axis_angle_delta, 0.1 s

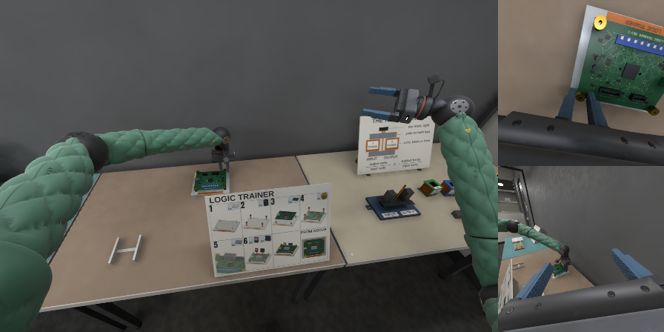R 793 -370 477, 46 89 -7, 87 -43 23, 110. L 908 159 40, 0 0 -100, -11 99 0, 22. Base. Camera 150 0 766, 74 3 -68, 4 -100 0

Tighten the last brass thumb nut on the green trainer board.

right position: 0.0 0.0 0.0; rotation: -0.66 -0.72 -0.20 0.1
left position: 0.0 0.0 0.0; rotation: 0.00 0.00 1.00 14.9; gripper: 2.5
base: 0.0 0.0 0.0
